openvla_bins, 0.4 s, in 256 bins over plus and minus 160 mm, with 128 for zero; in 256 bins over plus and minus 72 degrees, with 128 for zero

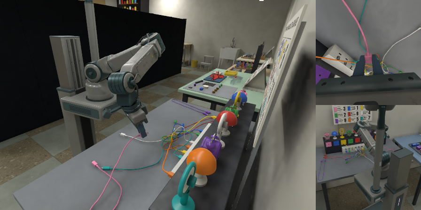R -62 109 642, 24 81 54, -49 -38 79, 17. Camera 526, 4 -91 -42

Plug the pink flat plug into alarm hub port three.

182 101 191 126 165 144 0
